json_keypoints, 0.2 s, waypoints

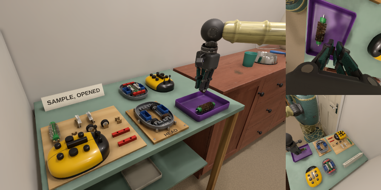R 655 -499 900, 1 1 -100, 98 -22 1, 11. Camera 336 172 1244, 63 -60 -49, -69 -72 -1
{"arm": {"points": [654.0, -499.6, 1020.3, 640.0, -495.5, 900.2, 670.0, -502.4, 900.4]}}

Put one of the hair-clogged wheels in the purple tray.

{"arm": {"points": [653.9, -501.1, 989.6, 645.2, -498.3, 869.5, 665.0, -502.7, 869.7]}}
